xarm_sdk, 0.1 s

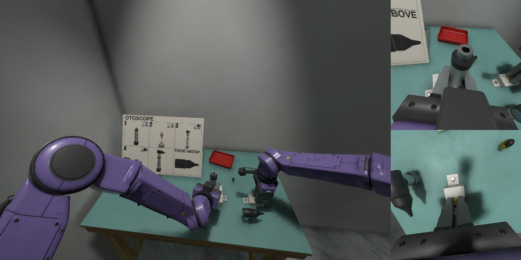R 510 -275 36, 0 1 -100, 100 -9 0, 11. L 542 -87 78, 81 -38 -46, -43 -91 0, 30. Camera 139 -2 614, 84 -2 -54, -2 -100 0
right.set_servo_cartesian([510.0, -274.8, 35.6, 179.8, -0.3, 84.6])
right.set_gripper_position(96)
left.set_servo_cartesian([542.1, -87.1, 78.3, -180.0, -62.9, -25.2])
left.set_gripper_position(268)

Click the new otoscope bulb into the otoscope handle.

right.set_servo_cartesian([510.1, -274.4, 47.7, 179.8, -0.4, 84.6])
right.set_gripper_position(0)
left.set_servo_cartesian([542.4, -87.4, 78.1, -180.2, -62.9, -24.9])
left.set_gripper_position(181)
